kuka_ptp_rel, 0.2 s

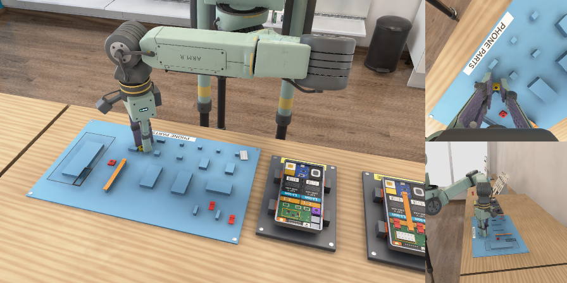R joints -42 108 76 129 68 89 -39, 540 -157 884, 0 0 -100, 76 64 0, 15. Torso joints 587. Camera 1108 159 1433, -73 -20 -66, -26 97 0

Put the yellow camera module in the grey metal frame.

PTP_REL {A1 -0.31, A2 0.73, A3 -1.67, A4 -0.81, A5 -1.59, A6 1.04, A7 0.54}
GRIP(12.8)
